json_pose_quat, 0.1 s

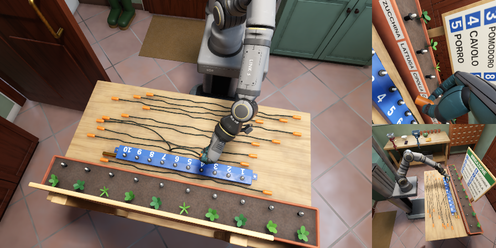R 571 -8 151, -4 -53 -85, 100 -8 1, 2, tips 14 30 104, 14 50 105, 6 38 53. Base. Camera 795 17 892, -40 -12 -91, -20 98 -4
{"arm": {"position": [0.571, -0.008, 0.151], "rotation": [0.189, 0.708, 0.650, -0.199], "gripper": 0.002, "thumb": [0.014, 0.030, 0.104], "index": [0.014, 0.050, 0.105], "middle": [0.006, 0.038, 0.053]}, "base": [0.000, 0.000, 0.000]}

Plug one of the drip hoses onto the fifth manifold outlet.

{"arm": {"position": [0.584, -0.034, 0.138], "rotation": [0.260, 0.691, 0.620, -0.267], "gripper": 0.000, "thumb": [0.016, 0.050, 0.096], "index": [0.017, 0.029, 0.096], "middle": [0.005, 0.038, 0.053]}}
